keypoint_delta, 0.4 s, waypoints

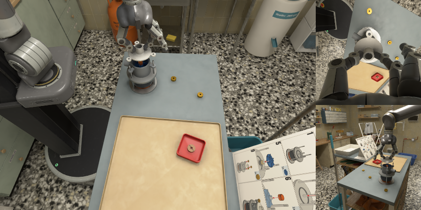R -81 485 565, 0 100 0, 97 0 25, 25, tips 0 -25 175, 30 95 176, 0 24 178, -30 95 177. Camera 1563, -2 85 53, 100 2 0

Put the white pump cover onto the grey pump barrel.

R499510499514501504486501497t500520492i500500500m500470487r500500500
